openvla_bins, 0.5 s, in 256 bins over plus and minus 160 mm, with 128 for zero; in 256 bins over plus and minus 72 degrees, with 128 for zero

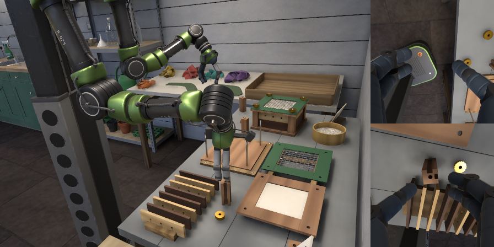R 113 132 770, 10 91 40, -25 42 -87, 42, tips 0 -30 146, 12 29 147, -12 29 147. L 123 -214 1343, 10 91 40, 76 19 -62, 53, tips 0 36 145, 12 -35 147, -12 -35 147. Base. Camera 565, -10 -91 -40

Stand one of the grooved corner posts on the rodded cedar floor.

131 149 139 128 127 128 85 128 128 128 128 128 128 128 128 128 128 128 128 128 128 128 108 128 128 128 128 128 128 128 128 128 128 128 128
